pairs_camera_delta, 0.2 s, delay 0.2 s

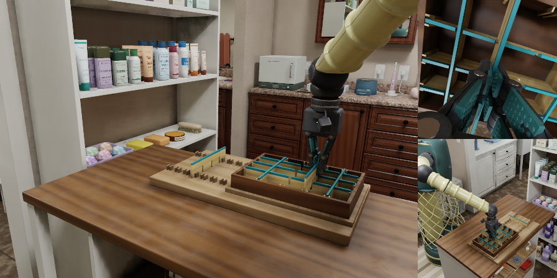R 274 67 817, 0 95 30, -84 -17 52, 3. Base. Camera 396, 1 -96 -28

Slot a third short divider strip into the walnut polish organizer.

position x=+1 y=+27 z=+10 rotation rx=-1.0 ry=-0.2 rz=+0.6 grip=-3 | base forward=+0 left=+0 turn_left=+0.0
